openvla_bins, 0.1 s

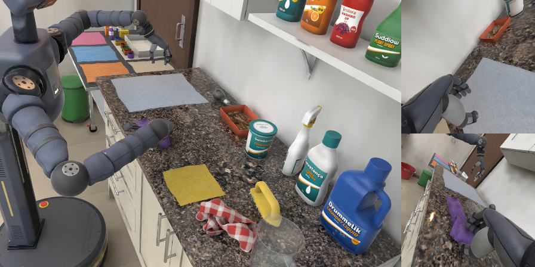R -164 23 1268, -10 60 79, 8 -79 61, 37, tips 15 21 125, 21 73 125, 4 73 125, -13 73 122, -28 75 109. L -204 -358 1623, -12 82 56, -99 -7 -12, 45, tips 15 -17 124, 21 -76 125, 4 -77 125, -13 -77 122, -28 -78 109. Base. Camera 1509, 12 -82 -56

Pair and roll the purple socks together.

128 130 129 125 128 128 97 128 128 128 128 128 128 128 128 128 128 128 128 128 128 128 128 128 128 128 128 128 118 128 128 128 128 128 128 128 128 128 128 128 128 128 128 128 128 128 128
